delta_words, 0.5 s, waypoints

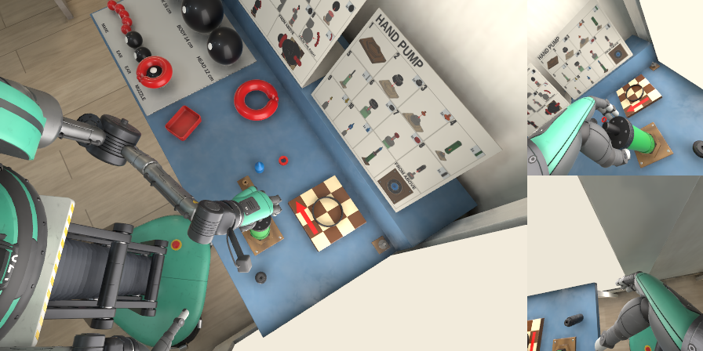R -164 818 -111, 57 65 50, 13 52 -84, 96, tips 15 -12 123, 21 106 124, 4 106 125, -13 107 122, -28 104 102. L -11 818 153, 0 100 -1, -84 0 -55, 63, tips 15 -8 124, 24 -86 126, 6 -86 125, -10 -40 66, -22 -39 60. Camera 1759, 0 95 31, 100 0 0

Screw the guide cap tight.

R right 0t500500500 L left 2 ccw 33t500500500i500500500m500500500r500500500l500500500
